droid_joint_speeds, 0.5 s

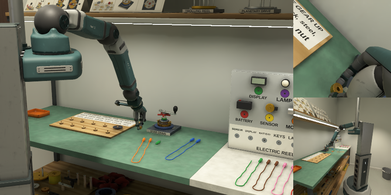R joints -47 94 59 -10 0, 495 487 858, 1 2 -100, 68 73 2, 8, tips 15 29 124, 16 60 125, 7 45 63. Torso joints 936. Base. Camera 19 -1325 1462, 26 94 -23, 96 -27 0

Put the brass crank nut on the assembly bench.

[0.00, 0.07, -0.10, 0.03, 0.00, 1.00, 0.000, 0.000, 0.000, 0.000, 0.000, 0.000, 0.000, 0.000, 0.000, 0.000, 0.000, 0.000, 0.000]
